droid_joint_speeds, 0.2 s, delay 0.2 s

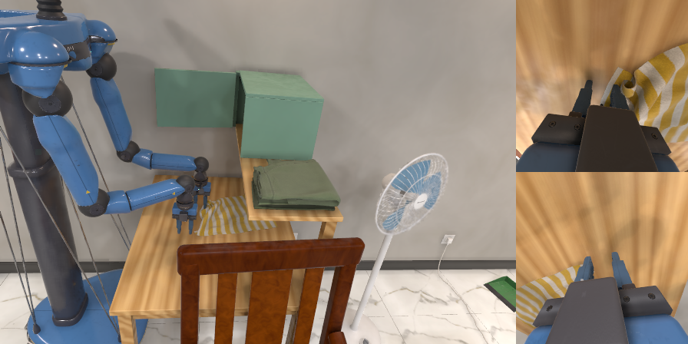R joints -28 5 91 0 -96 121, 422 -34 52, 0 0 -100, -100 6 0, 36. L joints -1 6 83 0 -88 86, 472 205 13, 1 -1 -100, 100 -10 1, 35. Torso joints 726. Base. Camera 528 -1119 932, 14 87 -47, 99 -10 10

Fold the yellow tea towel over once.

[0.00, -0.01, 0.01, 0.00, 0.00, 0.00, 0.62, -0.01, 0.01, 0.00, -0.01, -0.06, 0.01, 0.62, 0.000, 0.000, 0.000, 0.00]
